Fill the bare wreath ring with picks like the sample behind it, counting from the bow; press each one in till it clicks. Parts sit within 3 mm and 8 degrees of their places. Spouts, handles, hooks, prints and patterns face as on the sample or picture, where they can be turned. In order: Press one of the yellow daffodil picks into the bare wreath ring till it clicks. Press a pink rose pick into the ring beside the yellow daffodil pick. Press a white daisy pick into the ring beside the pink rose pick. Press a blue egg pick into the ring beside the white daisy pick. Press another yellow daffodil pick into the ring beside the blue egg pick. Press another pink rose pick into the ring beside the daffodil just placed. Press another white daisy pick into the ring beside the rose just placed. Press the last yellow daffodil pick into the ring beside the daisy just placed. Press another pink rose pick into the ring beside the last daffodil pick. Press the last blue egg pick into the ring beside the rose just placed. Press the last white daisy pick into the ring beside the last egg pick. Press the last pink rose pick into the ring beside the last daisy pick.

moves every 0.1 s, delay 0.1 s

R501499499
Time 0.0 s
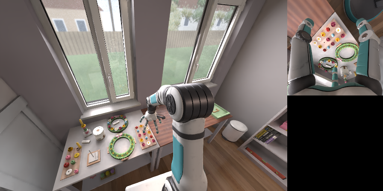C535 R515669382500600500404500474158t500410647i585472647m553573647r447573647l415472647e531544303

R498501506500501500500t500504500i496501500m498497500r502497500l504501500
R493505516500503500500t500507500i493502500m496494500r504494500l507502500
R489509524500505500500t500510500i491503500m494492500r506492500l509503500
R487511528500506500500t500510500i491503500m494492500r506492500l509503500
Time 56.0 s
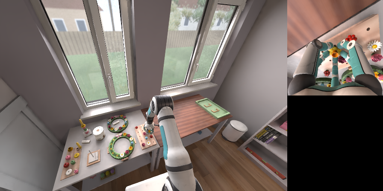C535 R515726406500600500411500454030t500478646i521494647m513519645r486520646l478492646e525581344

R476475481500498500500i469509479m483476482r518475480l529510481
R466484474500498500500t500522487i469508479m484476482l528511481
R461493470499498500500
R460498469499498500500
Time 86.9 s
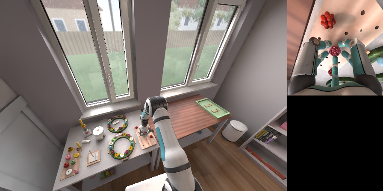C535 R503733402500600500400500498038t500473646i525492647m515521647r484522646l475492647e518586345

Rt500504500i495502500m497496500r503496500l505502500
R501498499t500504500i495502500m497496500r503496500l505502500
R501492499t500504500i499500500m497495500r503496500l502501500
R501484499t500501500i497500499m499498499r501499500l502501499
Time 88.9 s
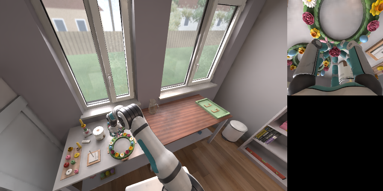C535 R431717388500600500400500492026t500478645i520494646m512516646r488517645l480493646e486588330

R480514496
R493514498
R500508499
hold
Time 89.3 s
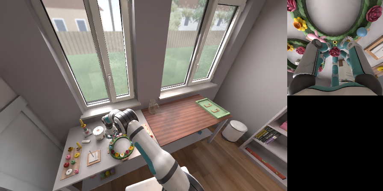C535 R424723387500600500400500491026t500478645i520494646m512516646r488517645l480493646e480597329

hold
R501499500
R501501500i469508479r516476481
R502506499
R502512499
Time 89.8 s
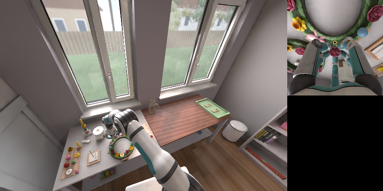C535 R424724387500600500400500491026t500478645i520494646m512516646r488517645l479493646e480598330

R502513499
R501512499
R501512500
R501515499
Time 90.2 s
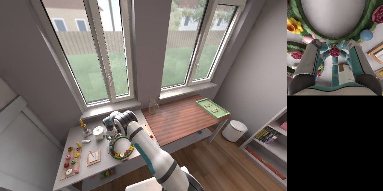C535 R424730387500600500400500491026t500478645i520494646m512516646r488517645l479493646e479602331

R501517499
R501517499i469509479r517476481
R502518499
hold
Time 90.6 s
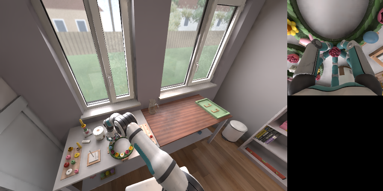C535 R423733388499600501400499491025t500478645i520494646m512515645r488516645l480493645e477606332

hold
R502511499t500511495i483505491m490487492r509487492l516506492
R502504499t500501500i499500500m500499500r500499500l501500500
R502502499t500499500i500500501m501500500r500501500l500499500
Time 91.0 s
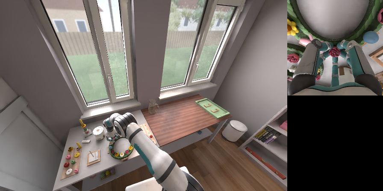C535 R423733388500600501400500491026t500477646i521494646m512516645r488516645l480493646e478605332

R502501499i500500499l500500499
R502500499t500500499i500500499m500500499r500500499l500500499
R502499499t500500499m500501499l499500499
R502498499t500496500i504499500m502504500r497504500l495499500
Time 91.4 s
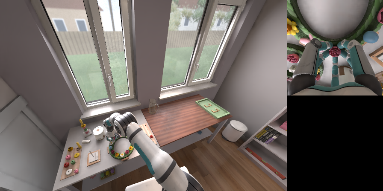C535 R424733387500600500400500491030t500475646i523493646m514517645r488518645l478492645e479604331

R502496499t500491501i509497500m506509501r493508501l491498501
R502490499m506509501r493509501
R501483500t500496501i505498501m504506501r496505502
R500474500r499502501
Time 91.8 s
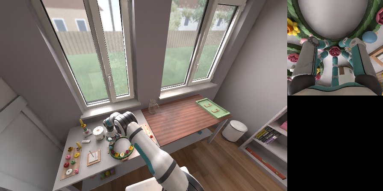C535 R424731387500600500400500491046t500468646i530491646m518524646r482525645l471490646e479602331

R501468499i500499500
R502466498
R504466498
R508464496
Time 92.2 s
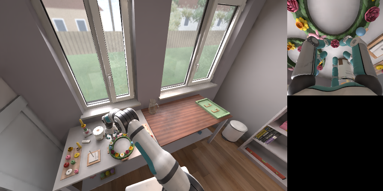C535 R424717387499600500400499491050t500467647i531490646m520527646r481527646l469490646e482591328

R513463493
R516465491
R518468490
R519474490
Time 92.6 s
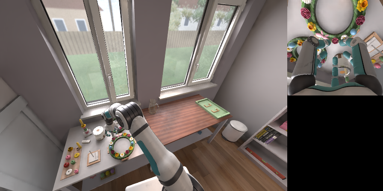C535 R430702384499600501400499491050t500467647i531490646m520527646r481527646l469490646e488577323

R517480491
R511489495
R504496498
R501499499
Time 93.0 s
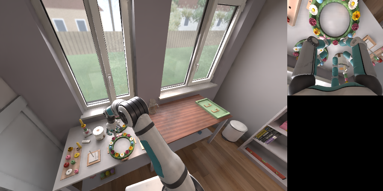C535 R435695381499600500400499491050t500467647i531490646m520527646r481527646l469490646e491571321

hold
hold
hold
hold
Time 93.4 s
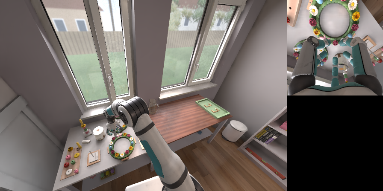C535 R435695381500600500400500491050t500467647i531490646m520527646r481527646l469490646e491571320

hold
hold
hold
hold
